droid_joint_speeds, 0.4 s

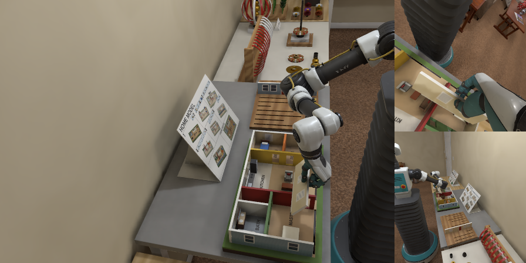R joints 1 58 118 73 -100 -63, 334 -406 197, -1 -41 -91, 0 91 -41, 3, tips 16 39 123, 24 57 126, 7 57 125, -10 40 63, -21 39 57. Torso joints 449. Base. Camera 1163 -436 1078, -73 -29 -62, -27 95 -12

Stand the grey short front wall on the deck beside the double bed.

[0.45, -0.20, -0.48, 0.55, -0.07, -0.18, 1.00, 0.000, 0.000, 0.000, 0.000, 0.000, 0.000, 0.000, 0.000, 0.000, 0.000, 0.000, 0.000, 0.000, 0.000, 0.000, 0.000, 0.000, 0.000, 0.000]
